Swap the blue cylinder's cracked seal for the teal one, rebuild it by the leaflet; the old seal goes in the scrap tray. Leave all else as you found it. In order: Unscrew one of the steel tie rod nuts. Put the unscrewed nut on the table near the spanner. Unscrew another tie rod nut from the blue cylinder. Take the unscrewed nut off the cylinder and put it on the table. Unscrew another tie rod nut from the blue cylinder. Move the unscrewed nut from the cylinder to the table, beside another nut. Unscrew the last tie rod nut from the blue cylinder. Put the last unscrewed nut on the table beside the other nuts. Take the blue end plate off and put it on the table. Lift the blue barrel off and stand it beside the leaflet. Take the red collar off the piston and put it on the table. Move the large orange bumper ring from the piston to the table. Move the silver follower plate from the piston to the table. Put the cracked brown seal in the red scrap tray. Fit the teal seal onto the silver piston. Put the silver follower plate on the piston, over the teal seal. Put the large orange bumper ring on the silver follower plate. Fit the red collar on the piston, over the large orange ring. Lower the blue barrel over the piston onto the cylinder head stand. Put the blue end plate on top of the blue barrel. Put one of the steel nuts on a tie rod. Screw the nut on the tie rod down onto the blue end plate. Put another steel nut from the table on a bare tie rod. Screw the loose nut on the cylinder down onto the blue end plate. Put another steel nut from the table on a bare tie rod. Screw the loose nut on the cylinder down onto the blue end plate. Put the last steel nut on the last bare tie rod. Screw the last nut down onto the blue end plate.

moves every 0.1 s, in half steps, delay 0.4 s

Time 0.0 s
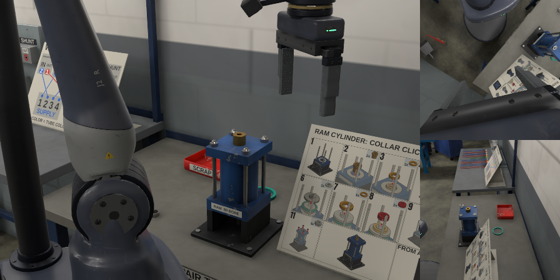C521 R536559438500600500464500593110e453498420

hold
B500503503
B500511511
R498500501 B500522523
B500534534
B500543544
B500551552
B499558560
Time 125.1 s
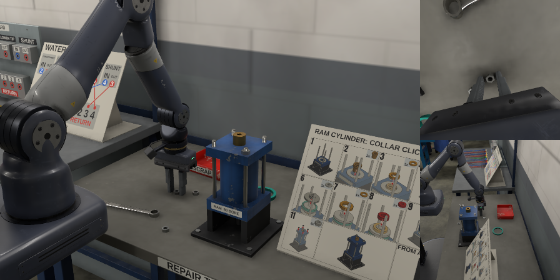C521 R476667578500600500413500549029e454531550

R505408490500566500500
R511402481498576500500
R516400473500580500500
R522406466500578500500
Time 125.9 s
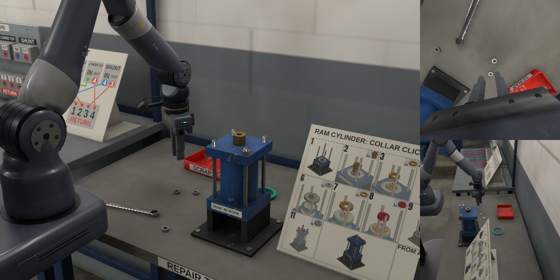C521 R479635573501600500466500594025e443513534

R546434431498580500500
R547442429500578500500
R551450424500580500500
R553456420498580500500
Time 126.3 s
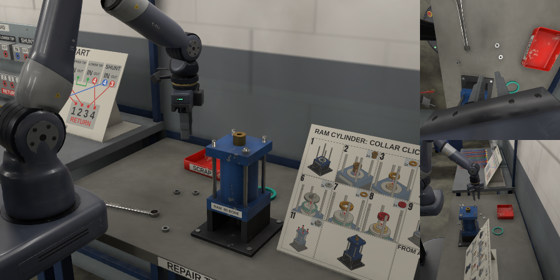C521 R487617562500600501526499597025e437505521

R555464418498578500500
R557470416500578500500
R557480416500578500500
R557488416498578500500
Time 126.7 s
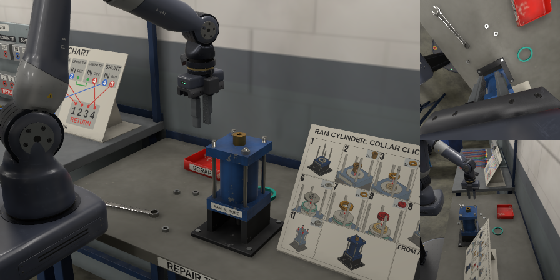C521 R497605546500600501576500565025e434502511

R553496420498572498500
R545504429498566498500
R535510448498560500500
R524514466500552500500
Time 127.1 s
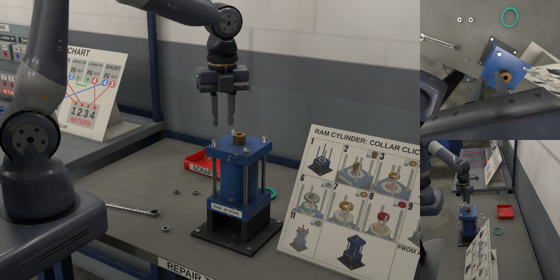C521 R509599527500600501599500511025e436502505

R513516481500544498500
R505516490500536498500
R500524496498520500500
R500532500
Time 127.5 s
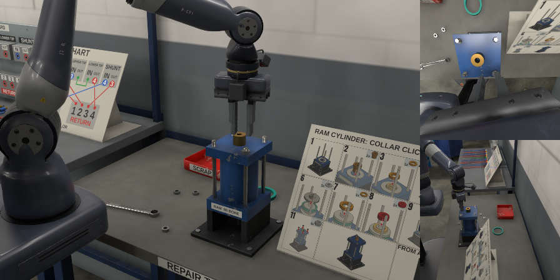C521 R518600514499600500593501463025e442504502

R498530500500500500500
R498522500
R498512500
R500504500500500500484
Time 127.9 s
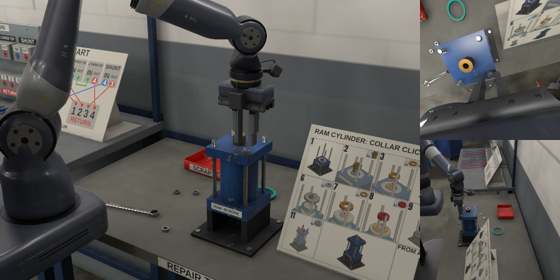C521 R519605512500600500583500444025e445505501

hold
hold
hold
hold
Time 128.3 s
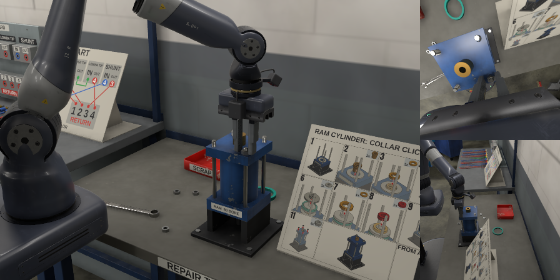C521 R519609512500600500583500444025e448506502

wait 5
R496498502500454500500
R496498502500408500500
R496498502500394500500
R496498502500392500500
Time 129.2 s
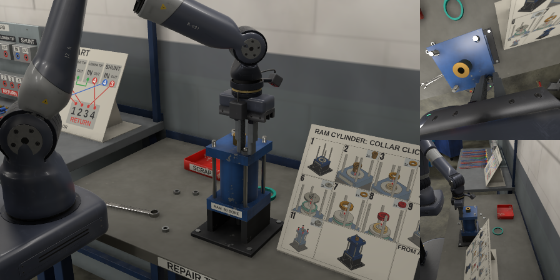C521 R520609511500600500583500444016e448506502

R498498502500388500500
R498498502500388500500
R500498502500392500500
R500498502500390500500
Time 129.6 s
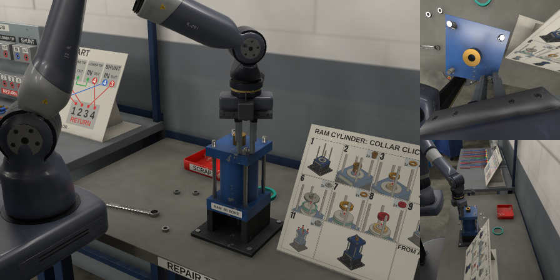C521 R520609511500600500600500503016e448506502

R500498502500388500500
R500498504500390500500
R502498504500390500500
R502498504500390500500
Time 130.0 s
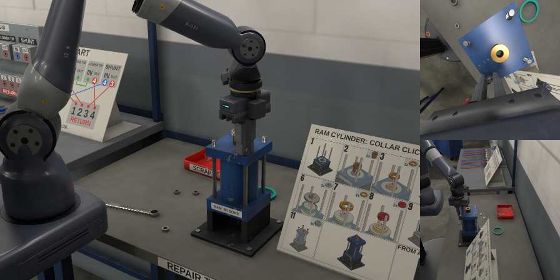C521 R519609511500600500566500575016e447506501

R502498506500390500500
R502498506502390500500
R503498508502388500500
R501498508502388500500
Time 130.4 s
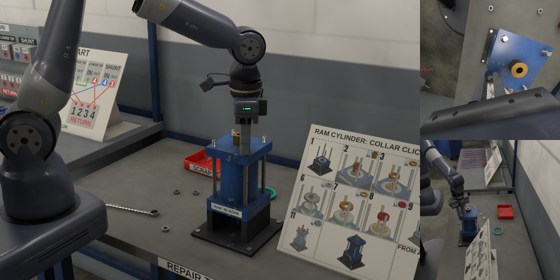C521 R519609511500600500489500599016e447506501

R501498508502390500500
R501498508502390500500
R499498510502388500500
R499498510502390500500
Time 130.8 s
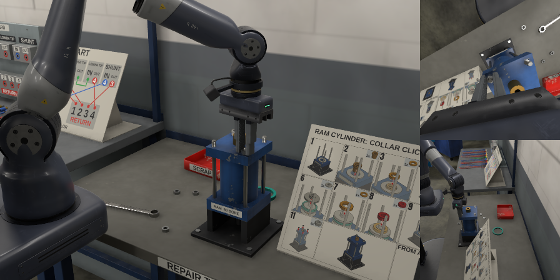C521 R519609510499600499420500560016e448506501

R499498510502390500500
R497498510502390500500
R497498510502388502500
R495498508502388502500
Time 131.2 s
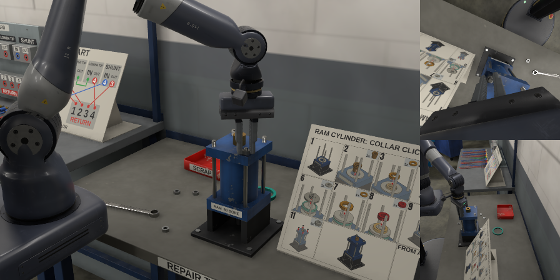C521 R520609510500600499402500482016e448506501

R495498508502390502500
R495498508502398502510
R495498508500436502508
hold
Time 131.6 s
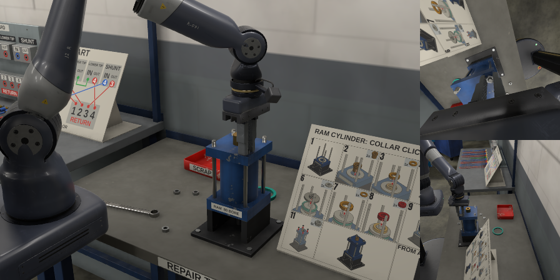C521 R520609511500600499445499416016e448506501

R498500502502496500500
R498500500502506500500
R498500500502544500500
R498500500502584500500
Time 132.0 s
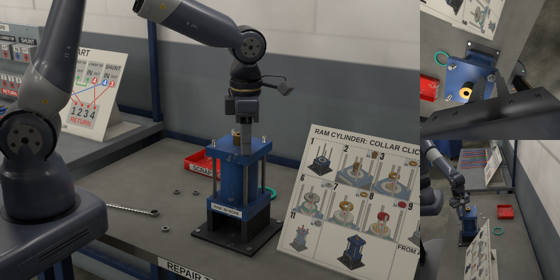C521 R520609512500600499501499400025e447506502

R500498500502604500500
R500498500500608500500
R498498500500608502500
R498500500500606500500
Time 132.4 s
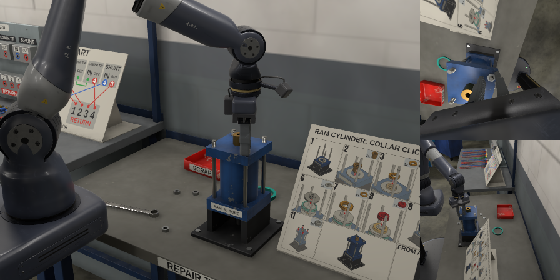C521 R519609512500600500480500402024e447506502

R500500498500608500500
R500498500500606500500
R500498500500606500500
R498500500500606500500
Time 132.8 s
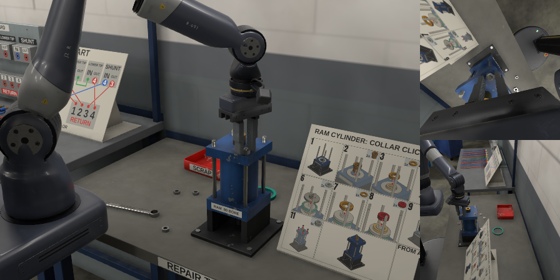C521 R519609512500600500415500447024e447506502

R498500500500608500500
R500500500500606500500
R500498500500606500500
R500498498502608500500
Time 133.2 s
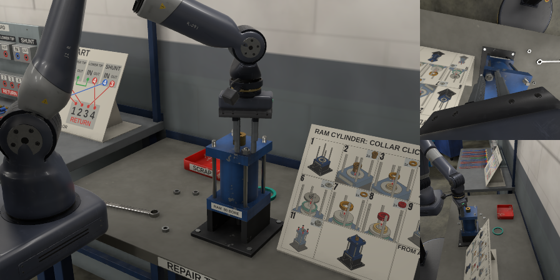C521 R520609512500600500403500525024e447506502

R498498498502606500500
R498500500500606500500
R498500500500606500500
R498500500500606500500
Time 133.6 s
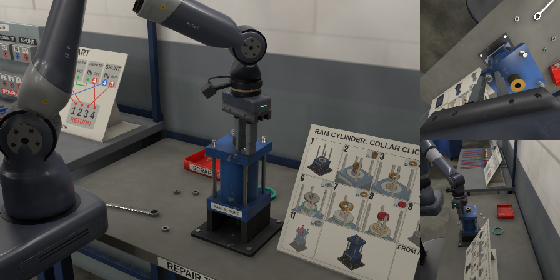C521 R520609512500600500450500587025e448506502

R498500500500606500500
R498500500500608500500
R500498500500608500500
R500498500500608500500
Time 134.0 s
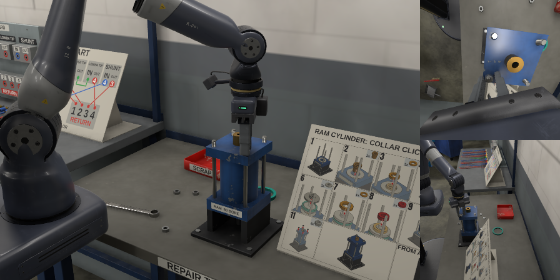C521 R520609511500600500528500596024e447506501

R500500500502606500500
R498500500502608500500
R498498500500606500500
R500498500500600500500
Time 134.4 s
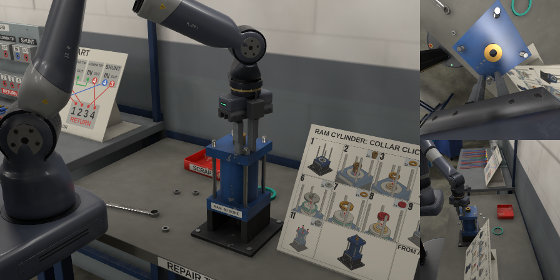C521 R520609512500600500589500546024e447506502

R500500500500562500500
R500500498500522500500
hold
hold
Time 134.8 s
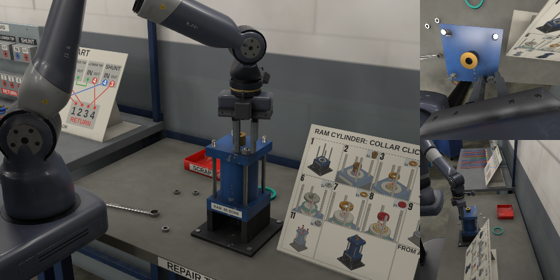C521 R519609512500600500595500469024e447506501

hold
R498498500500500500488
hold
hold
hold
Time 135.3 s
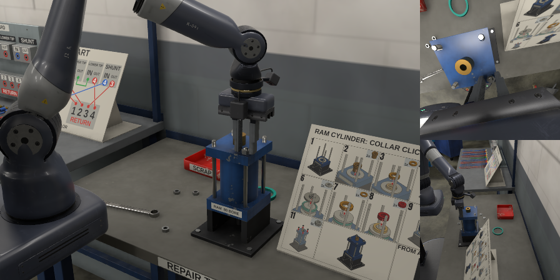C521 R520609512500600500587500452024e448506501

R496500502500476500493
R496500502500432500504
R496500502500402500500
R496500502500394500500
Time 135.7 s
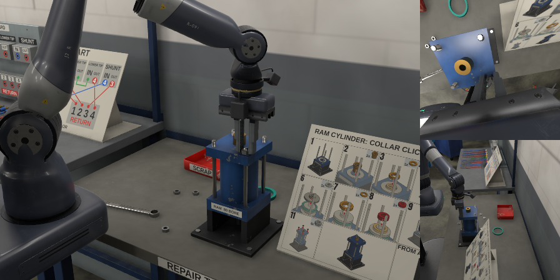C521 R520609511500600500587500451019e448506501

R498500500500392500500
R498500502500392500500
R500500502500390500500
R500500502500392500500
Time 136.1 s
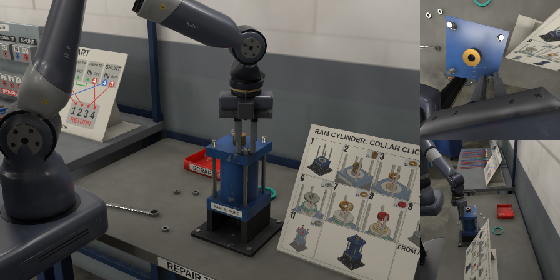C521 R520609511500600500600500502019e448506501

R500500502500392500500
R502500502500392500500
R502500504500392500500
R502500504500392500500
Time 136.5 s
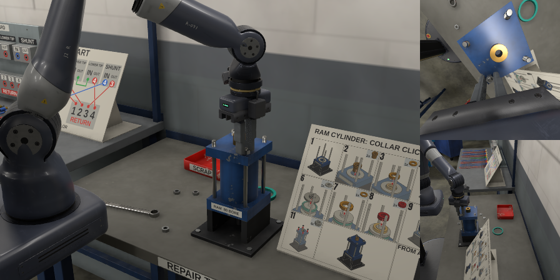C521 R519609511500600500568500574019e447506501

R502500506502392500500
R502500506502392500500
R503500508502392500500
R503500508502394498500
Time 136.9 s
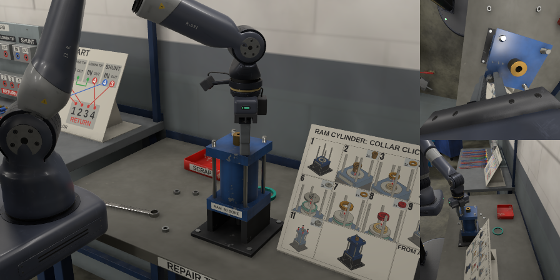C521 R519609511500600499494501600019e447506501

R501500508502392498500
R501500508502392500500
R499500508502392502500
R498500506500392500500
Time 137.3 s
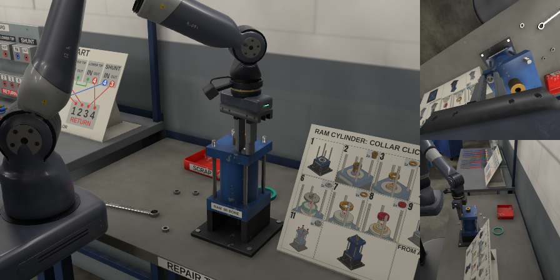C521 R519609510499600499424500565019e448506501

R498500502500392500505
R498500502500392500500
R500500502502392500500
R500500502502392500500
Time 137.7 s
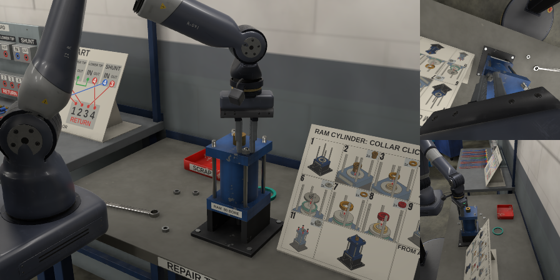C521 R520609511500600500401500490017e448506501

R500500504500394500500
R500500504500394500500
R500500506500418500510
R502500506502458498508
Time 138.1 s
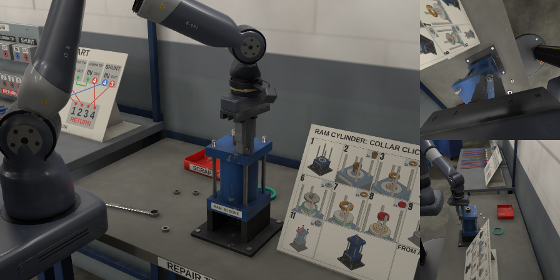C521 R519608511500600500439500421017e447506501

hold
hold
R498498498500524500500
R498498498500566500500
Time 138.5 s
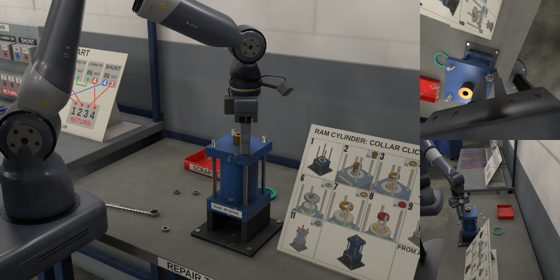C521 R519608511500600499500499400022e447506502

R500500500502596500500
R500500500502606500500
R498500500500606502500
R498500500500604500500
